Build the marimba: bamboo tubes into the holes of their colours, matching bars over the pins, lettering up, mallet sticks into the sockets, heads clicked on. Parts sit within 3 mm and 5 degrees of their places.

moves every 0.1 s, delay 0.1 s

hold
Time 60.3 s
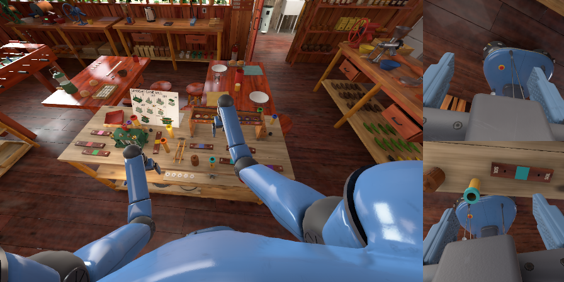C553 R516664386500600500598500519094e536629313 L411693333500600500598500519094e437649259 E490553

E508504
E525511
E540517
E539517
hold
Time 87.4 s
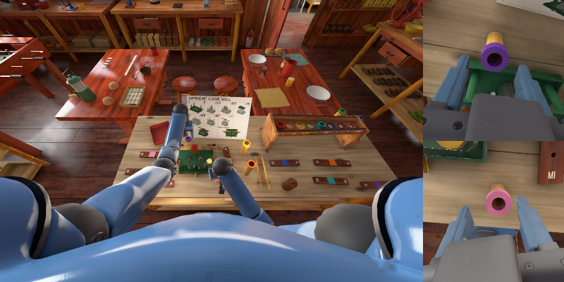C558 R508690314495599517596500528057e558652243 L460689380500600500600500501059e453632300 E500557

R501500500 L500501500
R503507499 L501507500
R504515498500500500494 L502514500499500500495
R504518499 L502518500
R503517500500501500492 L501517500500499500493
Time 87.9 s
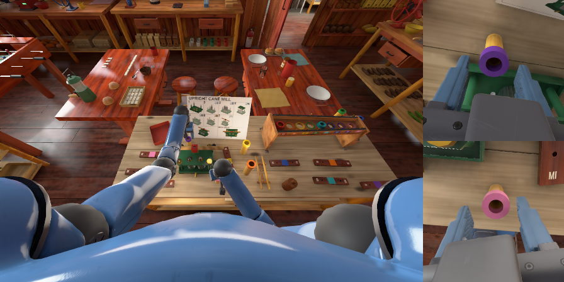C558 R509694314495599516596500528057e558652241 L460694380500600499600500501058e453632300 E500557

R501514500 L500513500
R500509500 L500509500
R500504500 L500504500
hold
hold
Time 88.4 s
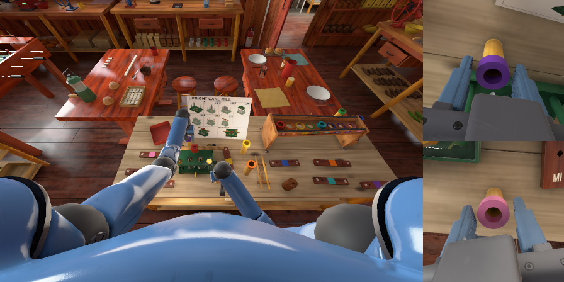C558 R510700314495599516596500527049e559652240 L460699380500600500600500502052e453632301 E500557

R500500500500500500460 L500500500500500500460
R500500500500500500460 L500500500500500500460
R500499500500500500460 L500499500500500500460
R500499500500500500460 L500499500500500500460
R500500499500500500490 L500500500500500500490
R500500499500500500490 L500500500500500500490
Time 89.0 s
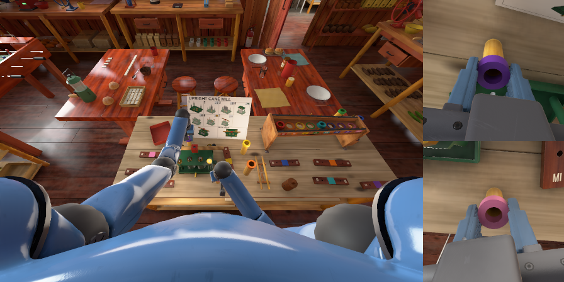C558 R510700314495599516596500527036e559652240 L460699380500600499600500502038e453632301 E500557

R500498500500500500490 L500498500500500500490
R500490500 L500489500
R500480501501500500500 L500478500
R503468507502501501500 L502465504501501500500
R506460513504503501500 L504456508
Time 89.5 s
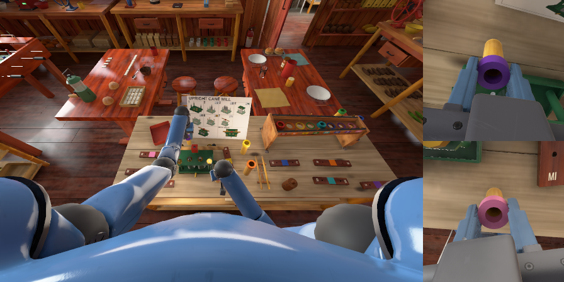C558 R510694314495598517596500527036e559652240 L460693380500600500600500502038e453632300 E500557

R508456517505505502500 L506451512
R508455520506506503500 L507451515500500499500
R507455523507507503500 L508451518501501499500
R503456525507507504500 L508452520
R498458528507507505500 L508452521501501499500
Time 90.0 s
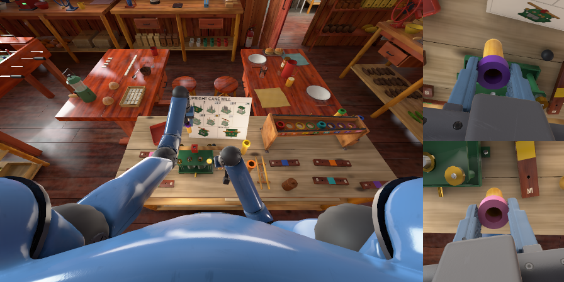C558 R514669325492595529599503517036e554652247 L464666388501600502600499500038e454625308 E500557

R495461533507508505500 L507452521502501499500
R493467538506507504500 L507453521
R492474543504507503500 L507456520502500499500
R493481546502507502500 L506465516
R494487547500507501500 L504476511
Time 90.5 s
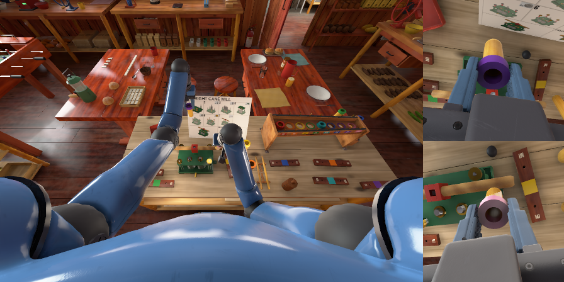C558 R510651346489591539599510504036e545649266 L468641399503600505600497500038e457609320 E500557

R495489547498507500500 L502487506
R495489547497507499500 L501495502501501500500
R496490547496507498500
R496490546495506498500 L500500499500500500500
R496490545495506499500
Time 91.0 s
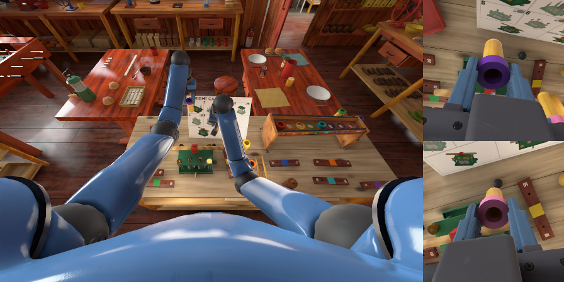C558 R507645372496594534599508490036e536638289 L469636402503600506600497499038e458604323 E500557

R496492541496506499500
R497494531497504499500
R498495520498503499500
R499497509
R500499502
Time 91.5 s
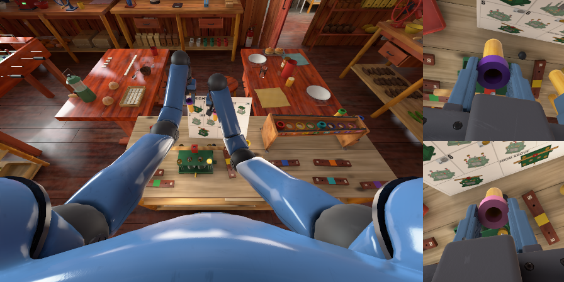C558 R505642389501596528598505481036e531623306 L469636401503600505600497499038e458604323 E500557

hold
hold
hold
B500497500
B500493500
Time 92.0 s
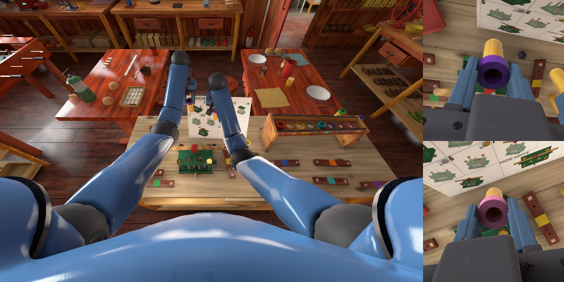C558 R505642390501596528598505481036e531623307 L469636401503600505600497499038e458604323 E500557

B500488500
L502499499 B500484500
B500479500
B500474500
B500470500
